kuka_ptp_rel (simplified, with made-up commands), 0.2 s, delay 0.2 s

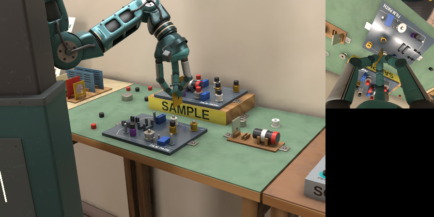R joints 49 4 110 -40 -95 -119, 244 -307 126, -2 -5 -100, 51 86 -5, 1, tips 0 -12 153, 6 4 152, -6 4 152. Torso joints 785. Base. Camera -840 -434 480, 93 14 -35, 13 -99 -6

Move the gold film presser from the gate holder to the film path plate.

PTP_REL {A1 -8.91, A2 -2.98, A3 0.68, A4 -2.29, A5 -3.96, A6 7.53}
GRIP(0.0)
